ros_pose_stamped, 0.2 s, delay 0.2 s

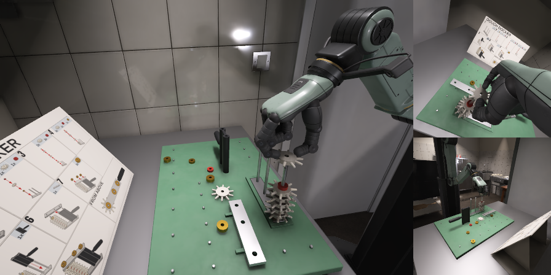R 476 142 194, -1 10 -99, 100 9 0, 17, tips 23 31 129, 23 79 131, 8 54 76, -13 51 68. Base. Camera 631 481 422, 2 -89 -46, -100 0 -4
pose: {position: {x: 0.4759, y: 0.1423, z: 0.1944}, orientation: {x: -0.675, y: -0.736, z: -0.035, w: 0.038}}
gripper: {position: 0.0167}
thumb: {thumb_x: 0.0228, thumb_y: 0.0308, thumb_z: 0.1295}
index: {index_x: 0.0234, index_y: 0.0791, index_z: 0.1306}
middle: {middle_x: 0.0082, middle_y: 0.0541, middle_z: 0.0758}
ring: {ring_x: -0.0135, ring_y: 0.0515, ring_z: 0.0675}
base: {forward: 0.0000, left: 0.0000, turn_left: 0.000}

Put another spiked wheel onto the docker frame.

pose: {position: {x: 0.4728, y: 0.1430, z: 0.1862}, orientation: {x: -0.675, y: -0.736, z: -0.035, w: 0.039}}
gripper: {position: 0.0013}
thumb: {thumb_x: 0.0228, thumb_y: 0.0348, thumb_z: 0.1271}
index: {index_x: 0.0244, index_y: 0.0724, index_z: 0.1279}
middle: {middle_x: 0.0083, middle_y: 0.0533, middle_z: 0.0765}
ring: {ring_x: -0.0134, ring_y: 0.0507, ring_z: 0.0681}
base: {forward: 0.0001, left: 0.0000, turn_left: 0.000}
